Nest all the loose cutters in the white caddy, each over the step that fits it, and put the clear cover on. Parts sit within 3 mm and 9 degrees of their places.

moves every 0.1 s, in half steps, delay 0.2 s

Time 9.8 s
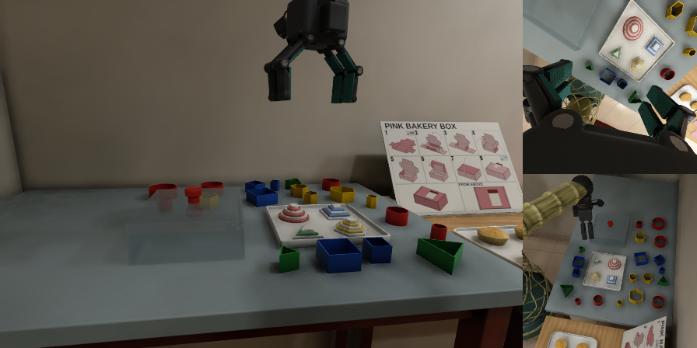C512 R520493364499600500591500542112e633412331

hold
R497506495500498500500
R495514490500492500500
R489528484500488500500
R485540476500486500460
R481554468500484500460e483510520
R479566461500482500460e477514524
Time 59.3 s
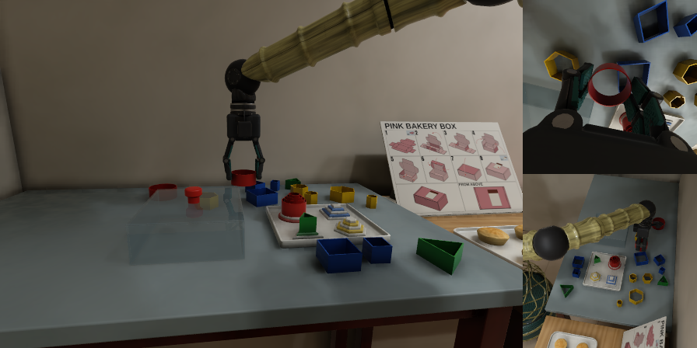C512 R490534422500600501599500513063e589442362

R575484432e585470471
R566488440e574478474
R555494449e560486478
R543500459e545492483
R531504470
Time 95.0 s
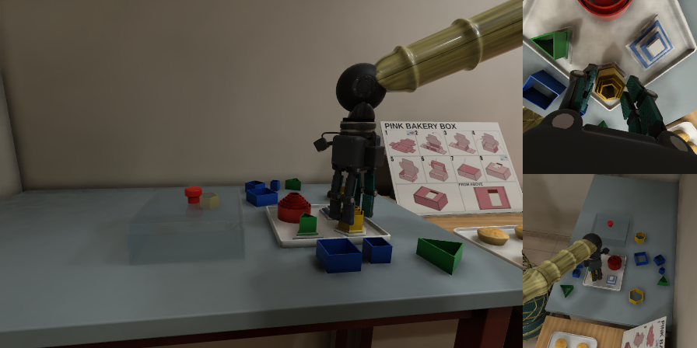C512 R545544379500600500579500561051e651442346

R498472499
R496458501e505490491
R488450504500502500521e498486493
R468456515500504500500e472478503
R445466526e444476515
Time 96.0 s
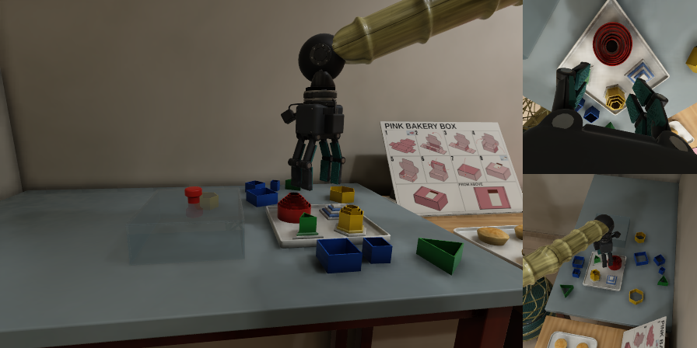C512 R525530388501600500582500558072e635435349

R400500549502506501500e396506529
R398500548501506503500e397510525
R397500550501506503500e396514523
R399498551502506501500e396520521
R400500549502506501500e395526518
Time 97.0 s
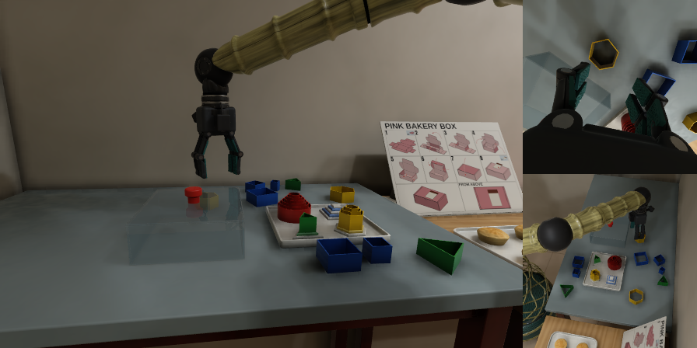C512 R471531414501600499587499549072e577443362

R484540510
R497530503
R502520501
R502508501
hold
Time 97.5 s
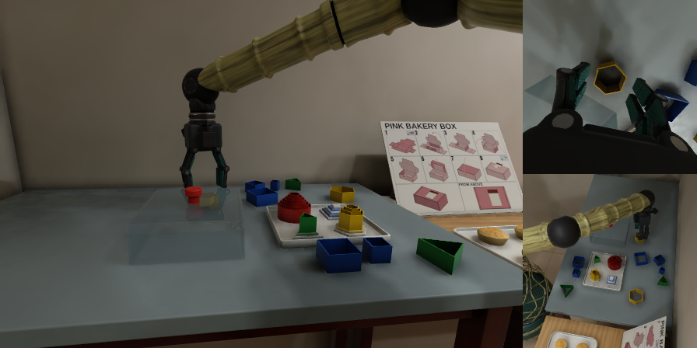C512 R465541417500600499588500547072e566451364

hold
R500508500
R500520500
R500526500
R500524500
R499518497e501512504
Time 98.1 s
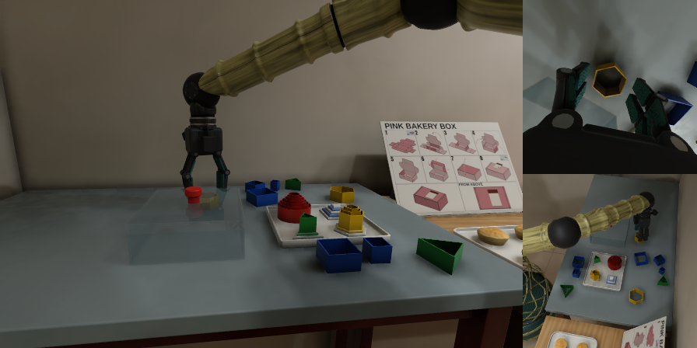C512 R465544418500600500588500547072e566452364

R499512497e501510504
Re501504503
hold
hold
R500500500500502500479
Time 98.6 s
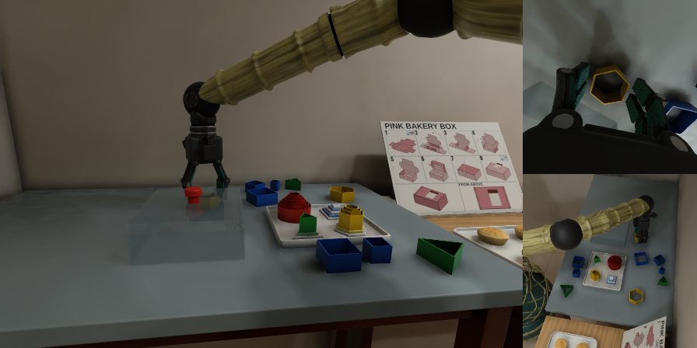C512 R465548418500600500588500547072e566454365

hold
hold
hold
hold
hold
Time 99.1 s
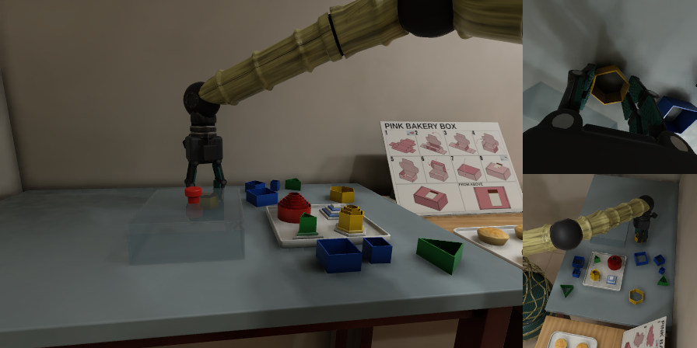C512 R465548418500600500589500546054e566454365

R500486500
R501472498
R506454496500498500500
R511442493500496500500e520472492
R527436488e537464489
R547442478501496498500e554458488
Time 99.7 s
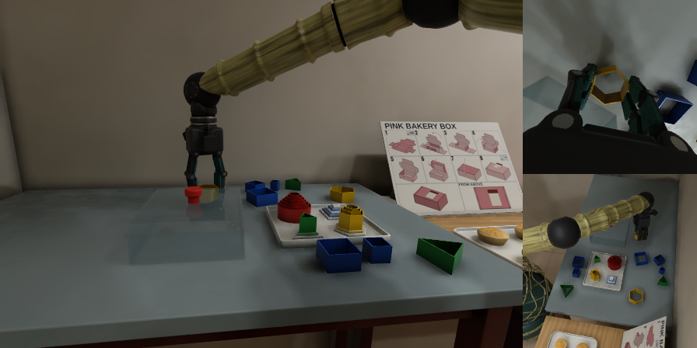C512 R465541417500600500588500547054e567451364

R566452467500496500500e576456487
R583464460500496500500e593458486
R593480455498496499500e599466486
R595488453498496499500e600472484
R596494452498494499500e600478483
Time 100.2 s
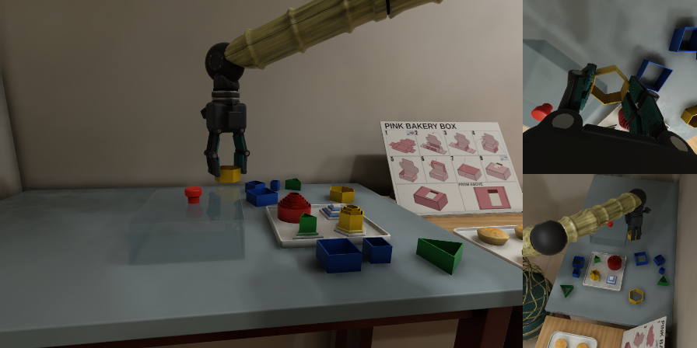C512 R482528409500600501586500550054e584440361

R596494452499494497500e599484480
R598494452499494497500e600488478
R598494452498494499500e601490474
R598494452498494499500e602494471
R598496450e601502468
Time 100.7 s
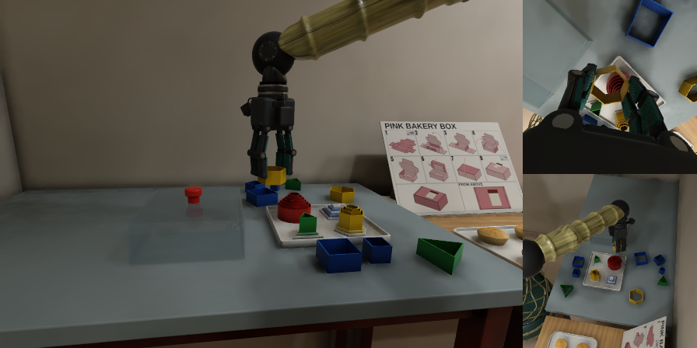C512 R508526396500600501584500555054e612434356

R596498452499496497500e600506465
R593500455499494497500e595512466
R583504460
R568510466498496499500
R551516475
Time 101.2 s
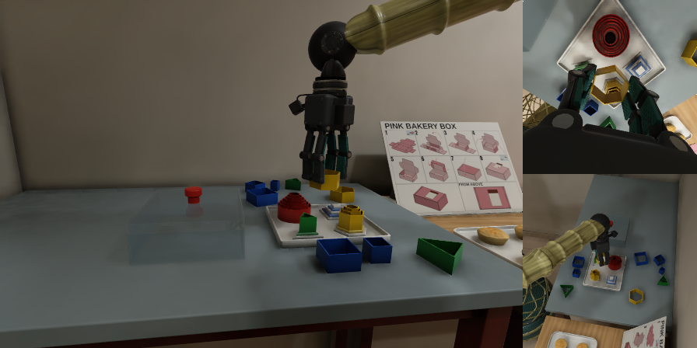C512 R534526384500600501581500559054e640434347

R535520484499498497500
R518518491499498497500
R506514496
hold
hold
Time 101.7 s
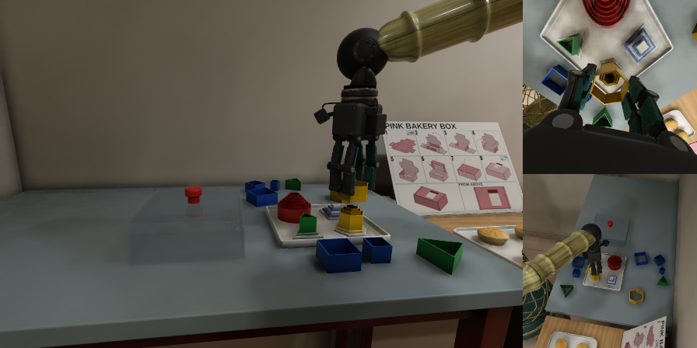C512 R544530379500600500580500560054e653438342

hold
R500512500e503510505
R500524500
R500536500
R500540500
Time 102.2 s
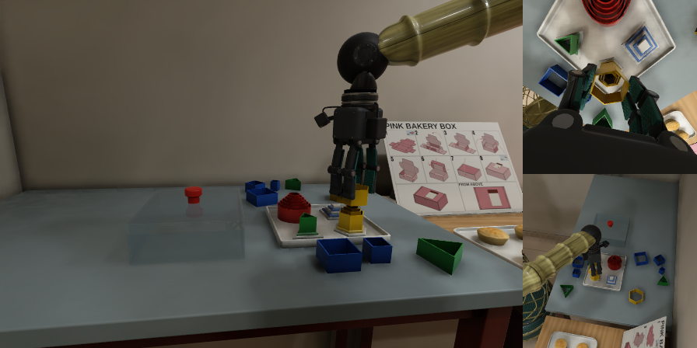C512 R544532379500600500580500560054e653439343

R498540499
R498536499e498516512
R501530498
R500522500
R498512499
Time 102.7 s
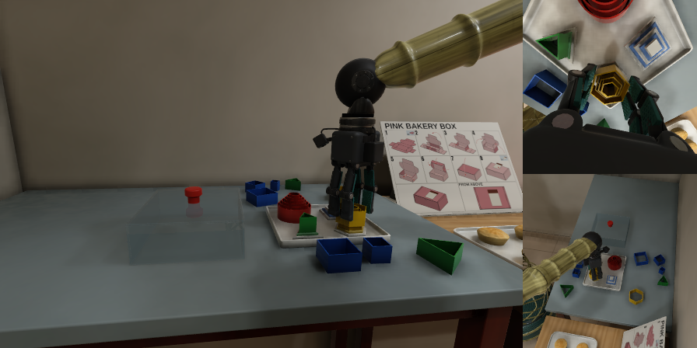C512 R544543379501600500580500560054e651442346

R498506499
hold
R501502498
hold
hold
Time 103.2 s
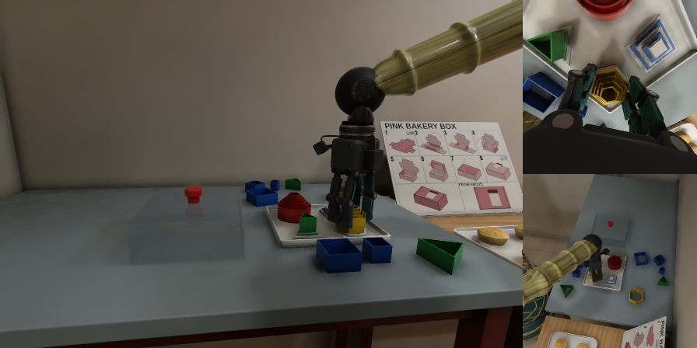C512 R544546379500600500580500560054e650443347

R500500500500500500510
R500500500500500500507
hold
hold
R498496499
R498486499
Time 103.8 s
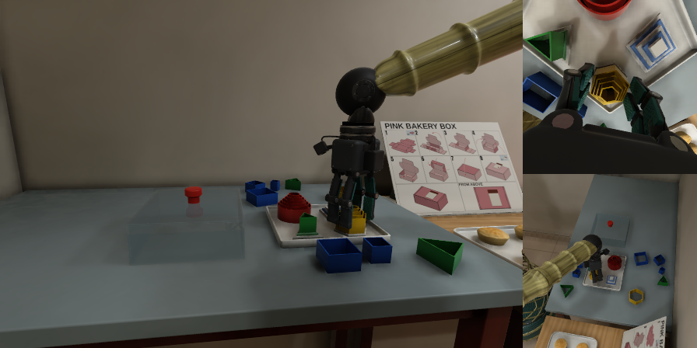C512 R545546379500600500580500560061e651443347

R498474499
R499458502
R502448507500498500500e511490487
R504450520e509494490
R507458536500496500521e506498496
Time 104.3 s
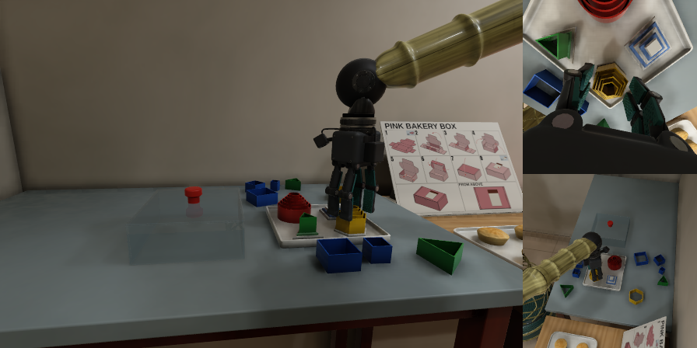C512 R544540379500600500580500560061e651441345

R512472559e499502502
R517484577500496500500e495510509
R518498592500494500500e489516515
R520508599501494498500e482518522
R521512602501494498500e479520525
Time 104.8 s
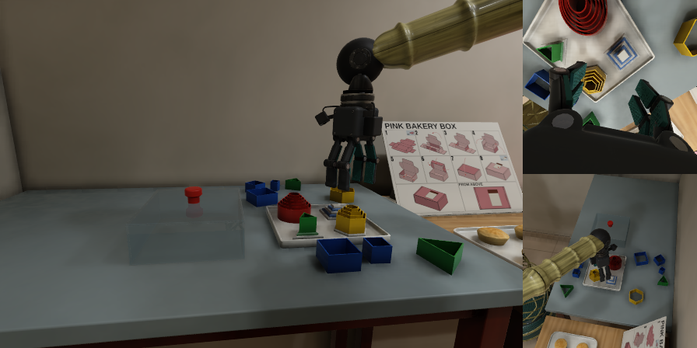C512 R547531392500600500578500563082e653441344

R520514599502494501500e479520525
R521518597502494501500e477522524
R521520591503496499500e475522525
R516522579503496499500
R512524565503496499500
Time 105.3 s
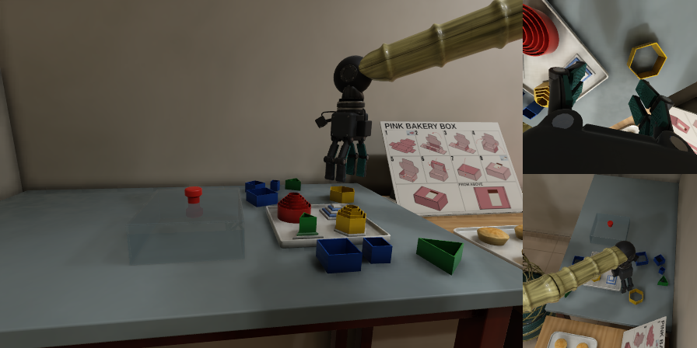C512 R553534419500600499574501567082e647447351

R508526545502496501500
R505524529502496501500
R504520514
R501514504
hold
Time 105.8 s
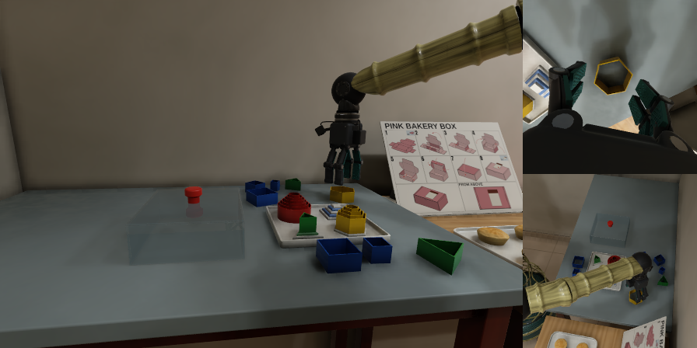C512 R556540434500600499571501570082e641452356

R498500499
hold
hold
R499508497
R499518497
R500524500e501512504
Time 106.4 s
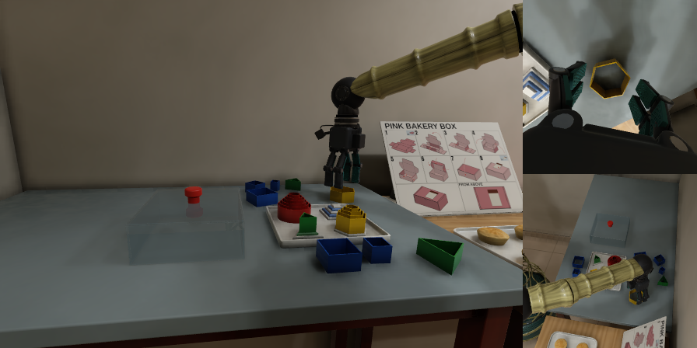C512 R556542435500600500571500570082e641453357

R500522500e501512504
R499518497e501510504
R499510497
R498504499
hold
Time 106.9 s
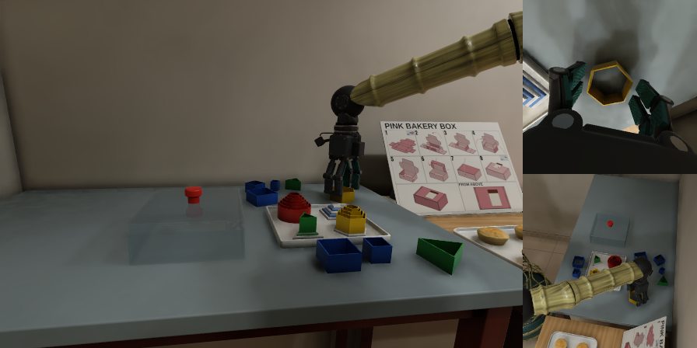C512 R556548435500600500571500570082e641455358

hold
R501498498500500500479
hold
hold
hold
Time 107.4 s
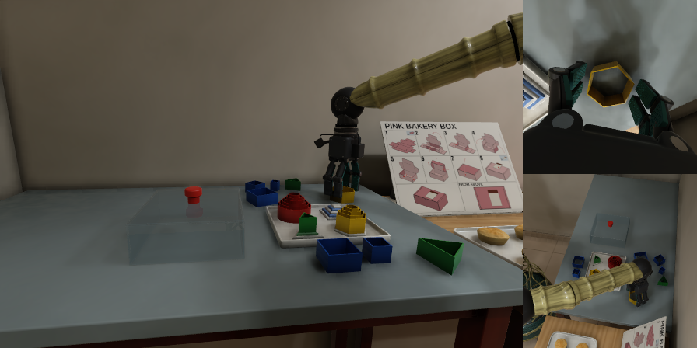C512 R556548435500600500571500570078e641455358

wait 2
R499488497500500500497
R497476495500500500497
R494464479500502500497
R492460461501504498497
R487460443501504498497e522478478
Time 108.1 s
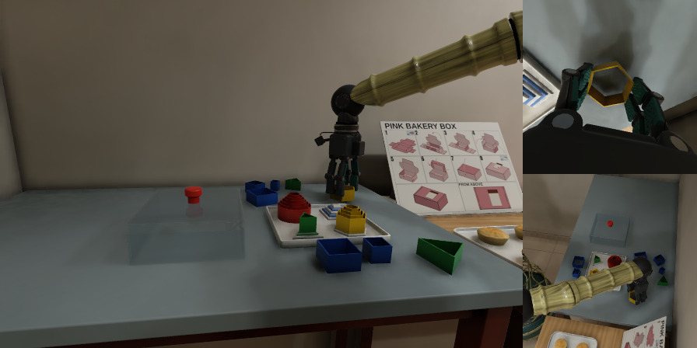C512 R556546435500600500571500570064e641454357

R483462425500504500497e529480476
R481468412500506500500e530476472
R479472405500506500497e526474473
R477476402497506501500e523478474
R477478402497506501500e519476475
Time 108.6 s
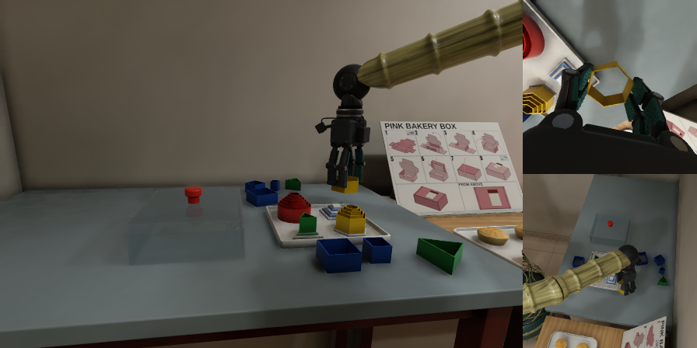C512 R553536418500600501574499567064e647447351

R477480402498506499500e516478478
R478480406498504499497e513480481
R480486420498504499500e509484484
R485492432497504501500
R488498448497504501500
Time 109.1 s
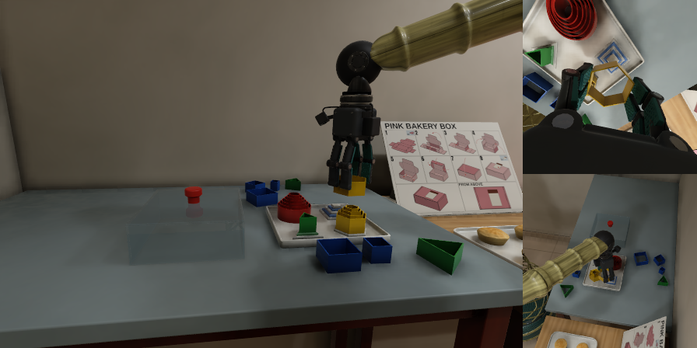C512 R547531392500600501577499563064e653441344

R492502461498504499500
R493506477
R496506488
hold
hold
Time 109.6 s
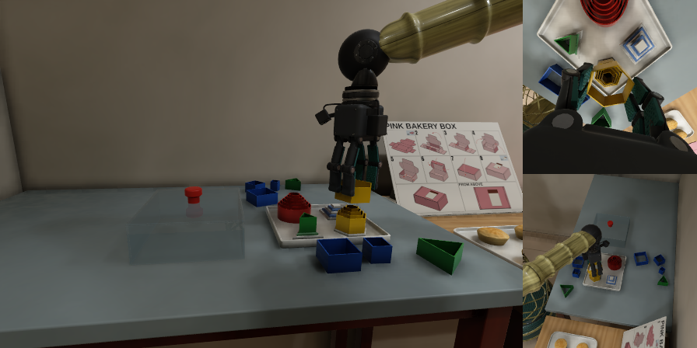C512 R545530379500600500580499561064e653438342

hold
hold
R500512500
R500526500
R498538499e498516512
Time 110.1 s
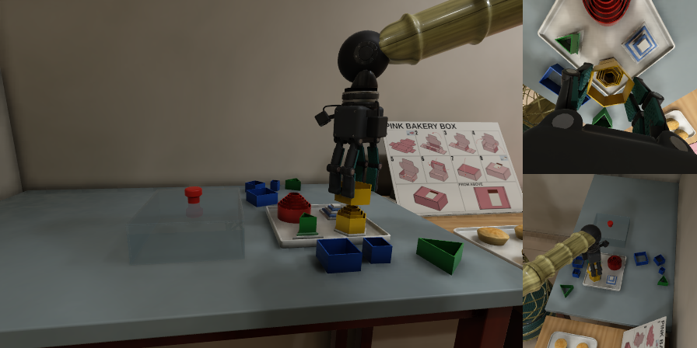C512 R545531379500600500580500561064e653438342

R498544499
R500546500
R501540498
R499532497
R500522500
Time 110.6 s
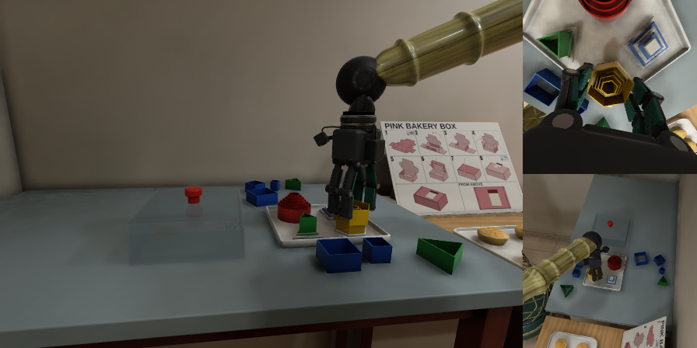C512 R545542379501600500580500561064e651442345

R500514500
R501508498
hold
R498500499
hold
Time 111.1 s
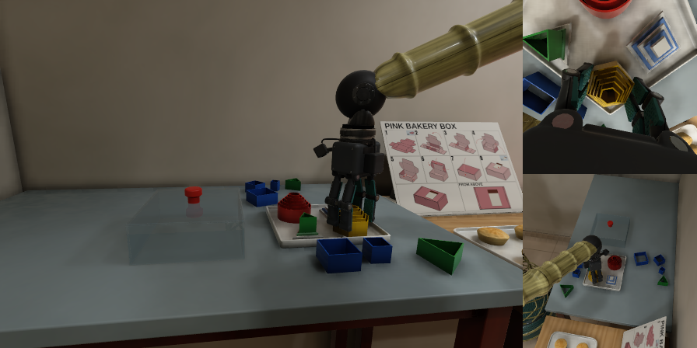C512 R545547379500600500580500561064e650443347

hold
R500500500500500500510
R500500500500500500507
hold
hold
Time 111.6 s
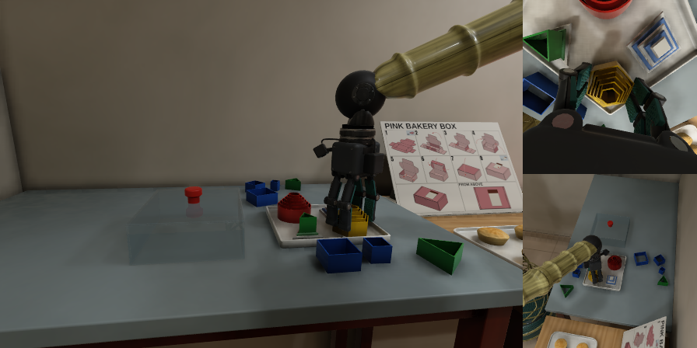C512 R545547379500600500580500561074e650443347

R499496497
R499486497e507502498
R500472500
R500454500
R497442501
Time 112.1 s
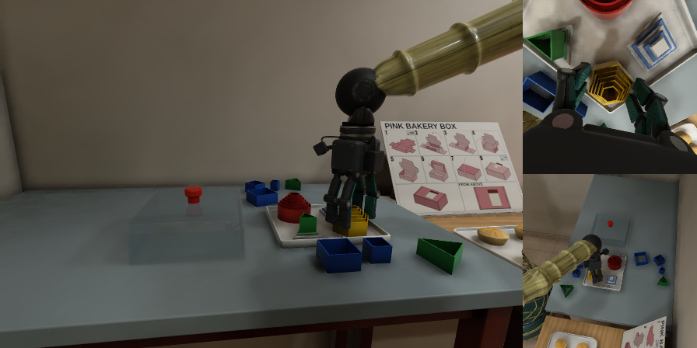C512 R545545378500600500579500561071e651443347

R494448511502496501500e503488491
R487462525502494501500e496496501
R480478548502490501500e479500512
R471486568501488503460e465502522
R464494585501486503500e455506529
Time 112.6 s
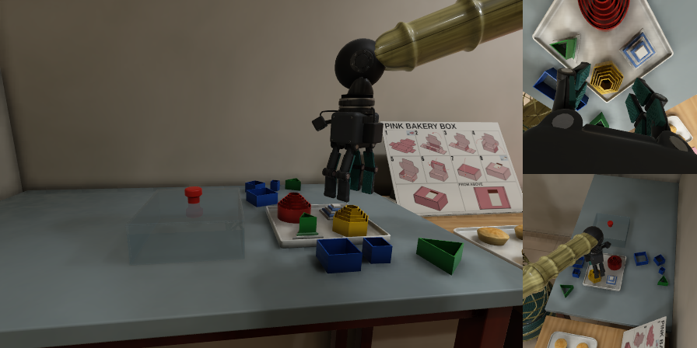C512 R543533382500600501578499563071e652440344

R459498598503486503500e444510534
R455502603503484503500e441516538
R455502603505482504500e441518538
R455504603505480504500e439522537
R456504601505478504500e438524536
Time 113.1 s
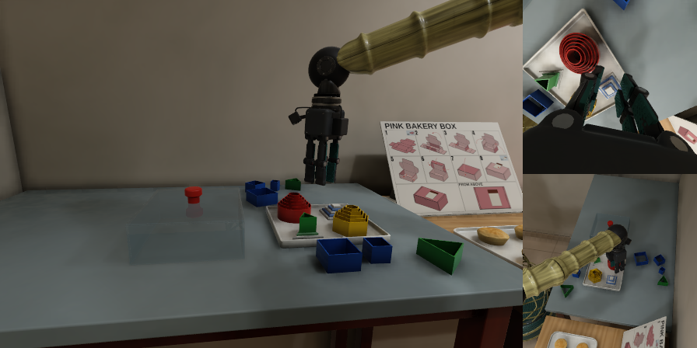C512 R533532407497600502568501573031e639442352

R455504603505478504500e436528536
R455504603505480504500e434532535
R457504604505482504500e432536534
R459506600505482504500e431538532
R462512589505484504500e434538527
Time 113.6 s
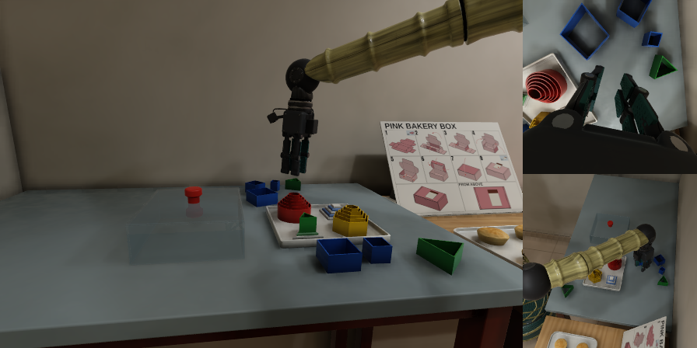C512 R521532435493600504552501585031e621449362

R467516575505486504500e442538523
R476520555505488504500
R484522537505490504500
R491520520504492501500
R497514508
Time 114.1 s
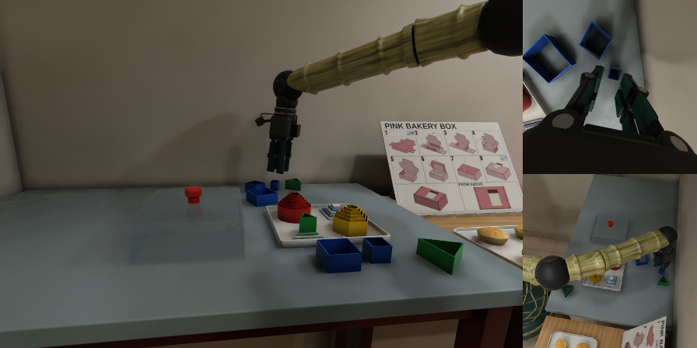C512 R512536456490599505540500591031e604460369

R500508500
hold
hold
R498500499
hold
hold
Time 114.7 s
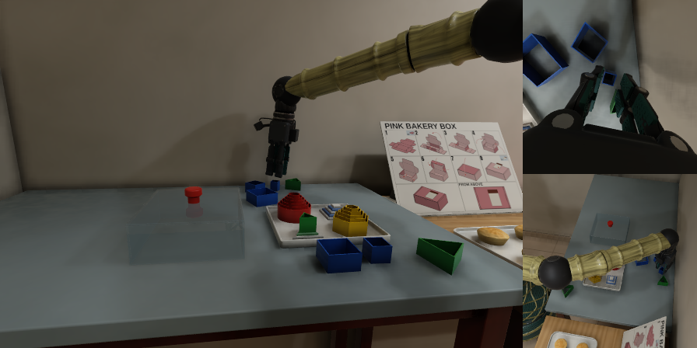C512 R512539457489599506538499592031e602462370

R498506499
R498512499
R498520499
R496522499
R496522501
